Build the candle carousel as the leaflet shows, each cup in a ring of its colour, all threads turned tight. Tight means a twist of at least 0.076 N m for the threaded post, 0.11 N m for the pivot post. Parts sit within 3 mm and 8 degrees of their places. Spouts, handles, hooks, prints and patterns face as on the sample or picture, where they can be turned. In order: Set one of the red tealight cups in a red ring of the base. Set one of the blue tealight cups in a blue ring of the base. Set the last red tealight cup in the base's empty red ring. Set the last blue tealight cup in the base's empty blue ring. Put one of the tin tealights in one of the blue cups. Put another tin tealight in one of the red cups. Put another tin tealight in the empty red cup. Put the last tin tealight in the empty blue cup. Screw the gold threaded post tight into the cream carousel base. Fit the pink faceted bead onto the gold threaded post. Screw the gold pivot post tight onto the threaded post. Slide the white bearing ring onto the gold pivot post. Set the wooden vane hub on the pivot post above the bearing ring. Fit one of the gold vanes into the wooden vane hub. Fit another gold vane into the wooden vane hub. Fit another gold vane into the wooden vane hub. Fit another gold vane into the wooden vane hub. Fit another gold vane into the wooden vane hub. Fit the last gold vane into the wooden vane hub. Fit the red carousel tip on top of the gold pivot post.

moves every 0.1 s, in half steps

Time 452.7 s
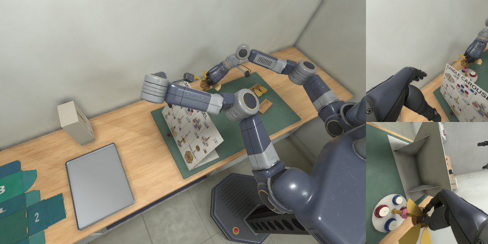C558 R545690432469588535435507424000t515536624i517551625m507545562r490542556l478542551e649650415 L488640370517597516528510405096t515512623i521394624m504394625r487393622l472396602e554622342

R502508499
R502508499
Rt503509497r500501499
hold
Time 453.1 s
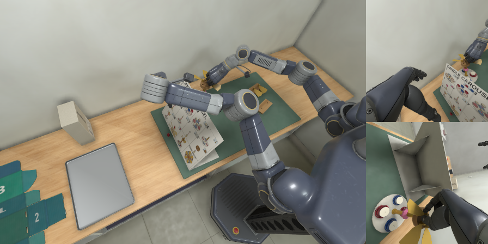C558 R545691432468588535435507425000t514536624i518551625m507545562r490542556l478542551e649650415 L488640370517597516528510405096t515512623i521394624m504394625r487393622l472396602e554622342

R503504500
hold
R503502500494500499500t504509498i500493498
R502502503490500500500
R502502503487500500500
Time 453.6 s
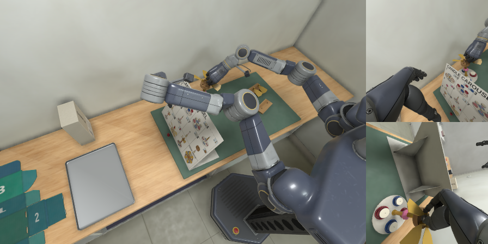C558 R545691433468589532435504424000t514537624i517552625m507545562r490543556l478542551e648651415 L488640370517597516528510405096t515512623i521394624m504394625r487393622l472396602e554622342

R502502503487500500500i502491497
R502502503487500500500
R502502503487500500500
R501504502
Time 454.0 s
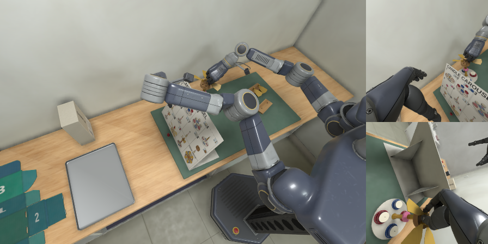C558 R545691433469592523435497424000t515537624i518552625m507545562r490543556l478542551e646652414 L488640370517597516528510405096t515512623i521394624m504394625r487393622l472396602e554622342

hold
hold
R502500499t502507498i500493497
R500496497t501502499i500498499
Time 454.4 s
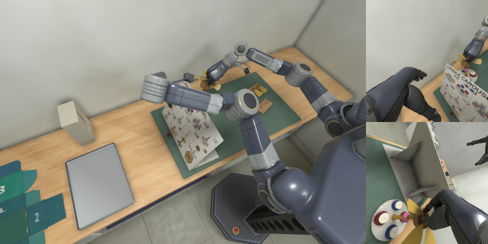C558 R545691433469592522435496424000t515537624i517552625m507545562r490543556l478542551e645652414 L488640370517597516528510405096t515512623i521394624m504394625r487393622l472396602e554622342

Rt500499500i500501500
Rt500498500i500502500
R502498496t500497500i500503500
R502496496t500496500i500504500
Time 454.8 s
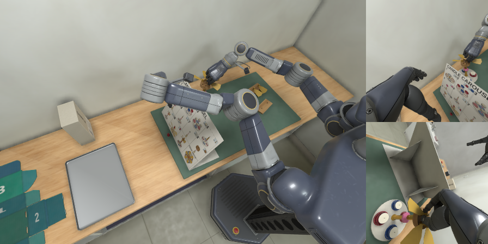C558 R544690433469592522435496424000t514534624i517554625m507545562r490543556l478542551e645652414 L488640370517597515528510405096t515512623i521394624m504394625r487393622l472396602e554622342

R503488498t500494500i499509500m500499505r500498504l501498503
R502478499t501497500m500499504r500499504l500499503
R502474499i498506500m500499508r500498507l501498505
R503474498m500500504l500499503
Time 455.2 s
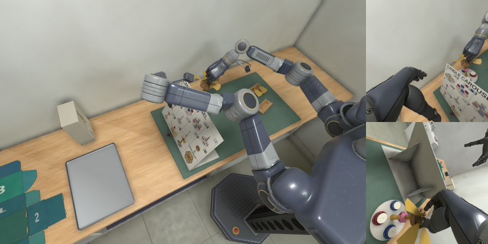C558 R544687433469592522435496424008t515530624i516562625m507544567r490541560l478541554e645650414 L488640370517597516528510405096t515512623i521394624m504394625r487393622l472396602e554622342

R510482503500510500500t500501500m500501504r500500504e512486503
R514492509500518500500m500500502r500500502l500500502
R520498513m499500502r500500502
R520500513m499500502r500500502
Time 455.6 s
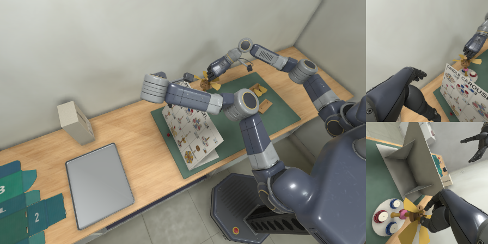C558 R547684435471592525429496430008t515530624i515563625m507544572r490541564l478540557e649648415 L488640370517597516528510405096t515512623i521394624m504394625r487393622l472396602e554622342

R513500508m500500502r500500502l501500502
Rm500500502
R500498497500502500500
Rl500499501
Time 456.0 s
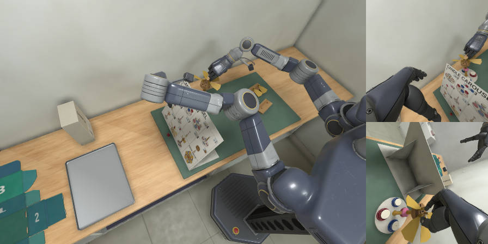C558 R548685436471592525429496430008t515531624i515563625m506544574r490541566l479540559e650649415 L488640370517597515528510405096t515512623i521394624m504394625r487393622l472396602e554622342

hold
hold
R500500500
R498502501
R500504500
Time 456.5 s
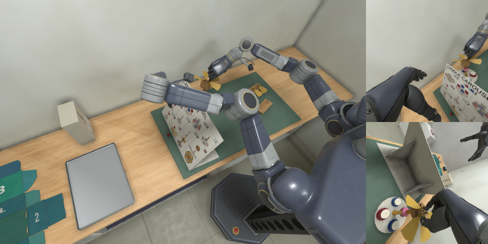C558 R548685437471592525428496430008t515531624i515563625m506544574r490540566l478539560e649649415 L488640370517597515528510405096t515512623i521394624m504394625r487393622l472396602e554622342

R502504499
R503504498
R503506498
R502508499
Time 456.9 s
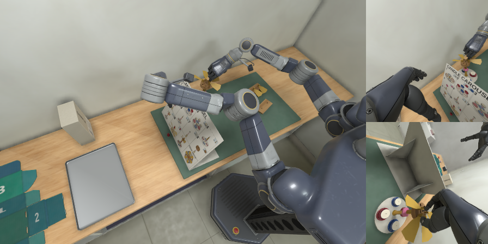C558 R548686437471592525428496430008t515531624i515563625m506544574r490540566l478539560e650649415 L488640370517597516528510405096t515512623i521394624m504394625r487393622l472396602e554622342

R502512499
R502514499
R502514499
hold
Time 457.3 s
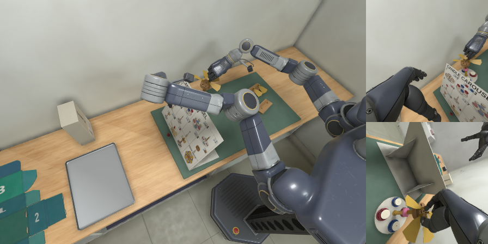C558 R548687437470592525428496430007t515531624i515563625m506544574r490540566l478539560e650650415 L488640370517597516528510405096t515512623i521394624m504394625r487393622l472396602e554622342

hold
Ri500501501
hold
R503508500
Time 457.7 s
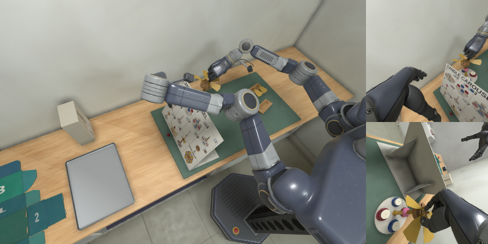C558 R548687437470592525428496430008t515531624i515563626m506544574r490540566l478539560e650650415 L488640370517597516528510405096t515512623i521394624m504394625r487393622l472396602e554622342

R503512500
R502514499
R502516499
R502518499
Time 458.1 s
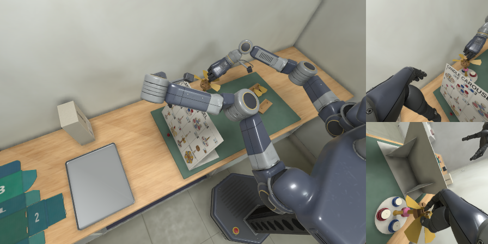C558 R548688437470592525428495430008t515531624i515563626m506544574r490540566l478539560e650651415 L488640370517597516528510405096t515512623i521394624m504394625r487393622l472396602e554622342

R502520499
R504522499i500501500
hold
Ri500502500
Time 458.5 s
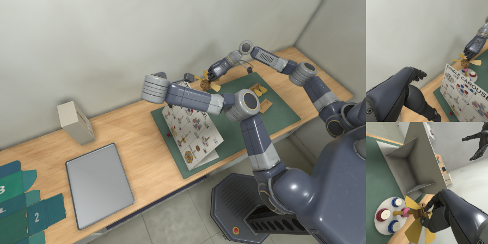C558 R548688436469592525428495430007t515531624i515562625m506544574r490540566l478539560e650652415 L489640370517597516528510405096t515512623i521394624m504394625r487393622l472396602e554622342

R501522502
hold
R504520502
R504516502i500503501
R504510502
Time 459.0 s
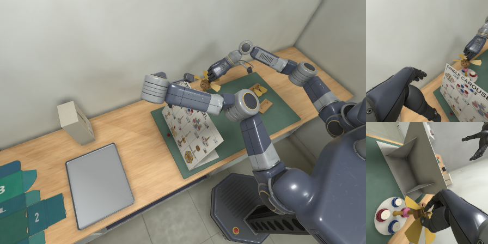C558 R548688436469592525428495430008t515530624i515563625m506544574r490540566l478539560e650652415 L488640370517597516528510405096t515512623i521394624m504394625r487393622l472396602e553622342

R503506500
R503504500e494494499
R502502499i500502501e494492499
R502500499e496496498
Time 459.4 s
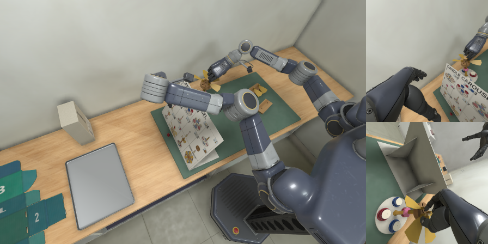C558 R548688437470592525428496430008t515530624i515564625m506544574r490540566l478539560e650651415 L488640370517597515528510405096t515512623i521394624m504394625r487393622l472396602e554622342

R502498499e496496498
R502498499
R504496499i499501500
R510496500
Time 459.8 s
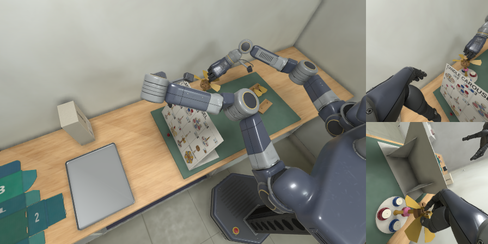C558 R548688437471592525428496430008t515530624i515564626m506544574r490540566l478539560e650650415 L488640370517597515528510405096t515512623i521394624m504394625r487393622l472396602e554621342

R525490506500500500500i500499500
R543486510499500498500
R566496518498502497500
R584512525496502495500e558510507
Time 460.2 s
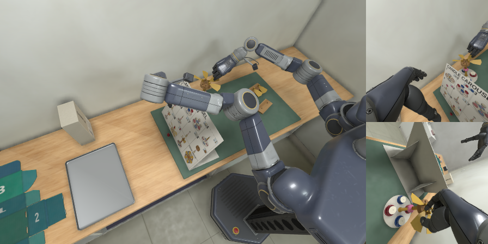C558 R557686440472593524428497431008t515531624i515564626m506544574r490540566l478539560e657650417 L488640370517597516528510405096t515512623i521394624m504394625r487393622l472396602e554621342

R592524529495502496500e564512505
R593530528496504495500
R595534526495504494500
R593536528494504492500
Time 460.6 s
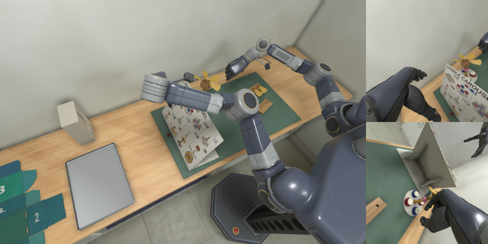C558 R578693446476595522426497433008t515531624i515564626m506544574r490540566l478539560e673654417 L488640370517597515528510405096t515512623i521394624m504394625r487393622l472396602e554622342

R592540529494504492500e545516494
R590540527494502492500e543514490
R590542527494504492500e540514490
R590542527494504492500e536518488
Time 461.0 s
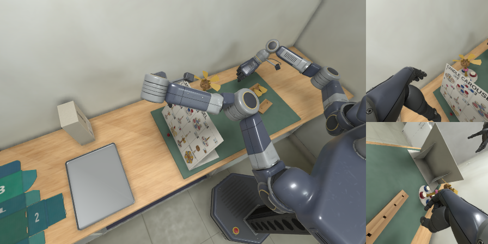C558 R598702453482597518424498435008t515531624i515564626m506544574r490540566l478539560e684658415 L488640370517597515528510405096t515512623i521394624m504394625r487393622l472396602e554622342

R590544527495504494500e533520488
R588546527495504494500e527514490
R584546525495502494500e520514490
R578546521496502495500e516518491
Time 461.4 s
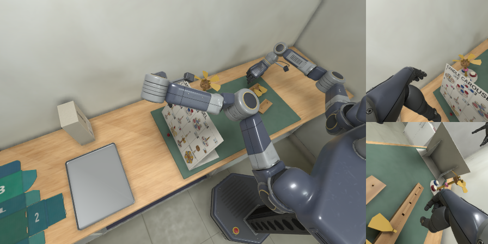C558 R618713459487598515422499437008t515531624i515564626m506544574r490540566l478539560e691662412 L489640370517597515528510405096t515512623i521394624m504394625r487393622l472396602e554622342

R563544518499502496500e510516493
R547540512499502496500e500512497
R528528507
R514518502499500498500
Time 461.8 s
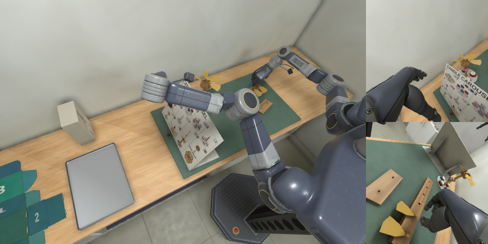C558 R629721462489598513422500438008t515531624i515564626m506544574r490540566l478539560e693665410 L489640370517597515528510405096t515512623i521394624m504394625r487393622l472396602e554621342

hold
hold
hold
hold
hold
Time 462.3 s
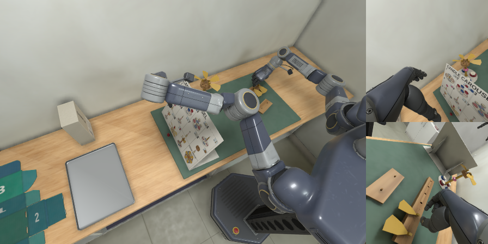C558 R630723463489599513422500438008t515531624i515564626m506544574r490540566l478539560e692665410 L489640370517597515528510405096t515512623i521394624m504394625r487393622l472396602e554622342

hold
hold
R498498497
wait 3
R500514497
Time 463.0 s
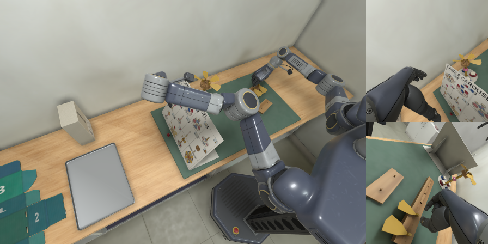C558 R629723463489599513422500438008t515531624i515564626m506544574r490540566l478539560e692665410 L488640370517597515528510405096t515512623i521394624m504394625r487393622l472396602e554622342

R503528498
R502532499501502502500
R500530497
R500522497
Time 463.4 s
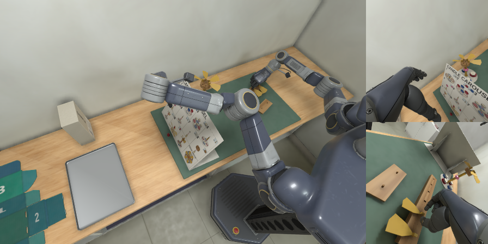C558 R630729463489598513421499439008t515531624i515564626m506544574r490540566l478539560e691669410 L488640370517597515528510405096t515512623i521394624m504394625r487393622l472396602e554622342

R500512497
hold
hold
hold
R500500497t500504500i501493500
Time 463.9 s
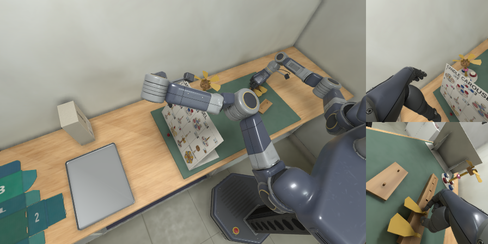C558 R630731463489598513421499439008t515531624i515564626m506544574r490540566l478539560e691670410 L488640370517597515528510405096t515512623i521394624m504394625r487393622l472396602e554622342

hold
Rt500504500i501493499
Rt500504500i501493499
Ri500494500
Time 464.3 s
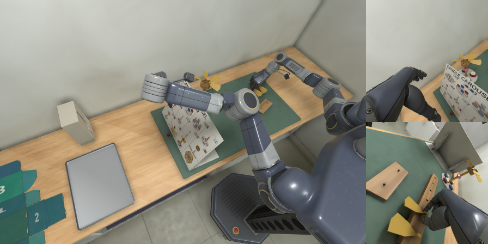C558 R630732463489598513421499439000t515535624i517555625m506544574r490540566l478539560e691670409 L488640370517597515528510405096t515512623i521394624m504394625r487393622l472396602e554622342

Rt500504500
Rt500501500i500499500
Rt500504499i501495498m500500499r500500499l501500499
R500492497t501508497i502490496m500500497r500500497l501500497
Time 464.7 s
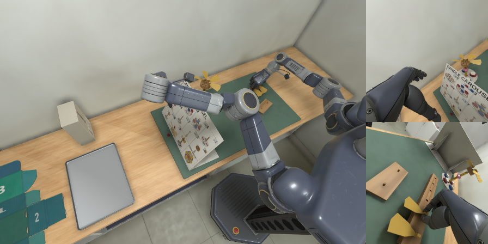C558 R630732463489598513421499439000t515536625i516554626m506544574r490540566l478539560e691670409 L488640370517597515528510405096t515512623i521394624m504394625r487393622l472396602e554622342

R500482497t501509497
R500470497t501510497i502490497m500500497r500500497l501500497
R496460495502502499500m500500497r500500497l501501497e506478505
R486450491500504500500m500500497e506474505
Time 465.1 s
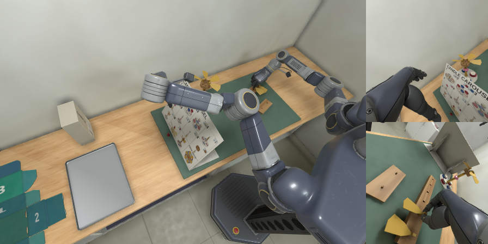C558 R629726463489598514421500439000t515538624i517553626m506544570r490540562l479539556e693667410 L488640370517597515528510405096t515512623i521394624m504394625r487393622l472396602e554622342

R473444488500506500500t501508497i501490496m500500497r500500497l500500498e504476505
R457438482500510500500m500500497r500500497l500500498e501478504
R442434476500514503500e499478506
R430434473500516503500t501509497m500500497r500501497l500501498e493472508
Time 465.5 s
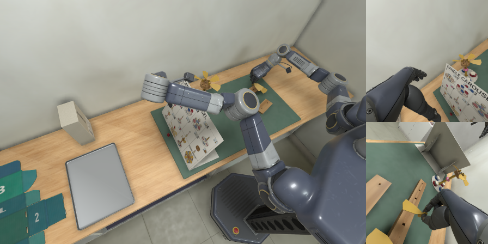C558 R620713459490598515416499445000t515537624i517552626m506544566r490540559l479540553e694662411 L489640370517597515528510405096t515512623i521394624m504394625r487393622l472396602e554622342

R424440469498518501500
R420444467500520503500m500500497
R419446468500522503500
R419448468500524503500m500501499r500501499l500501499e472466513
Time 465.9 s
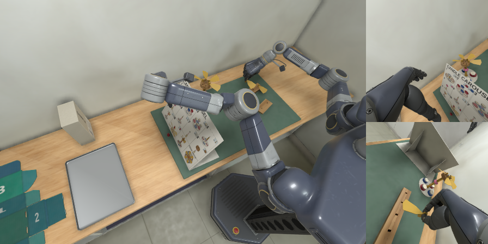C558 R603700453491598515409498458000t515537624i517552626m506544563r490541557l479540552e691657413 L488640370517597515528510405096t515512623i521394624m504394625r487393622l472396602e554622342

R415450466500524503500
R415454466500524503500
R415454466498524504500t502509498r499501499l500501500e455466514
R415456466498524504500e450460510
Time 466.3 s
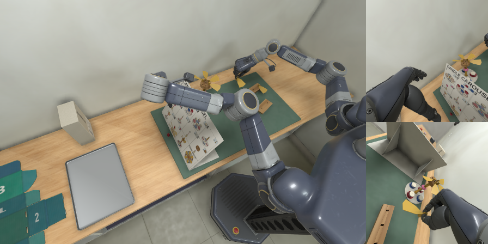C558 R584690446492598516403496476000t515537624i517552626m506545563r490542556l478541551e682648416 L488640370517597515528510405096t515512623i521394624m504394625r487393622l472396602e554622342

R414460465500522503500e443458508
R412464466500522503500e434458505
R412464466500522503500
R411468464500520503500
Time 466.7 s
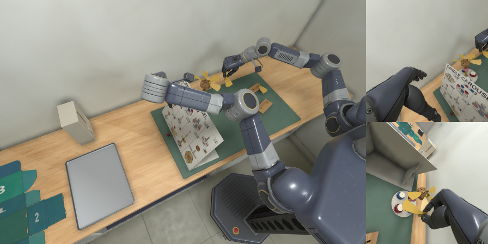C558 R564682439493598517400494493000t515538624i517553626m506545563r490542556l478542551e669639417 L488640370517597515528510405096t515512623i521394624m504394625r487393622l472396602e554622342

R411474464500520503500
R416486468500518503500e419476488
R424498469501514502500e422486486
R443510478501510502500e443498488
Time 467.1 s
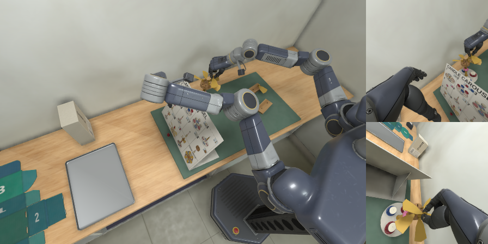C558 R545679433494598517400493506000t515538624i517553626m506545563r490542556l478542551e652633414 L488640370517597515528510405096t515512623i521394624m504394625r487393622l472396602e554622342

R464520485e461506492
R483522490500502500500
R496518495500502500500
R502508499
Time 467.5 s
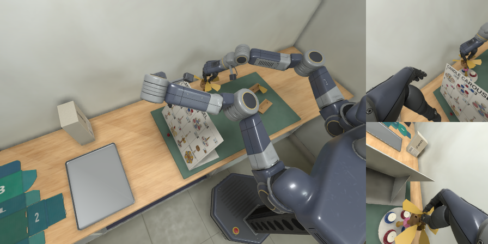C558 R540683431495598517401493508000t515538624i517553626m506545563r490542556l478542551e646634413 L488640370517597515528510405096t515512623i521394624m504394625r487393622l472396602e554622342

hold
hold
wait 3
R503500498
R504500499
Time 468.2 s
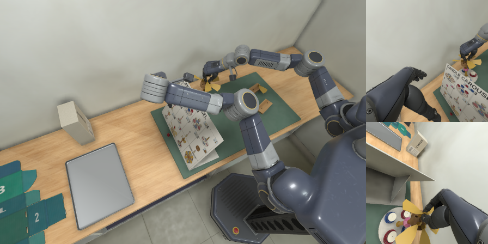C558 R540684431495598517401493508000t515538624i517553626m506545563r490542556l478542551e646635413 L488640370517597516528510405096t515512623i521394624m504394625r487393622l472396602e554622342

hold
Rt503509497r500501500
R503498498
hold
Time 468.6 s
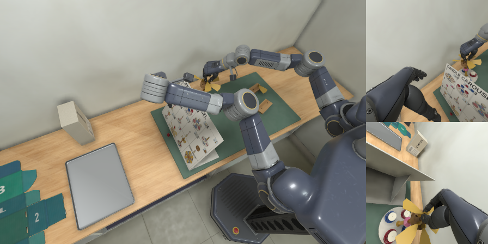C558 R540684431495598517401493508000t516538624i517553626m506545563r490543556l478542551e647635413 L488640370517597515528510405096t515512623i521394624m504394625r487393622l472396602e554622342

hold
hold
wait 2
R498504501498500501500
R498510504498498501500
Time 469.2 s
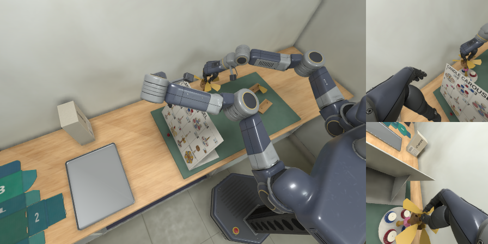C558 R540684431495598517401493508000t516538624i517553626m506545563r490543556l478542551e646635413 L488640370517597516528510405096t515512623i521394624m504394625r487393622l472396602e554622342

R500508503
hold
hold
hold
R502500499
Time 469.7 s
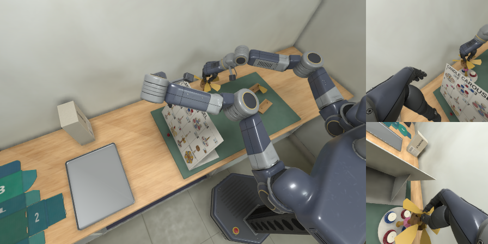C558 R540685432494598516401493508000t516538624i517553626m506545563r490543556l478542551e646636413 L488640370517597515528510405096t515512623i521394624m504394625r487393622l472396602e554622342

R502504499500498500500
R502506499
R502504499
R502502499
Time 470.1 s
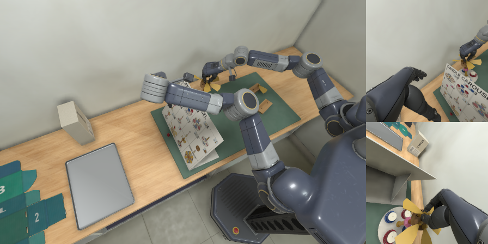C558 R539687432494598516400493507000t516538624i517553626m506545563r490543556l478542551e646637414 L488640370517597515528510405096t515512623i521394624m504394625r487393622l472396602e554622342

R503502498
R503508498
R500512497
hold
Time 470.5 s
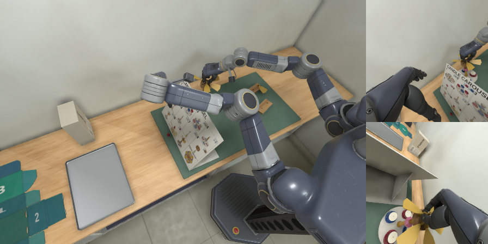C558 R539688432494598516400493507000t516538624i517553626m506545563r490543556l478542551e646638414 L488640370517597516528510405096t515512623i521394624m504394625r487393622l472396602e554622342

hold
hold
R503502498t502514495i502486494
Rt503518493i503482492
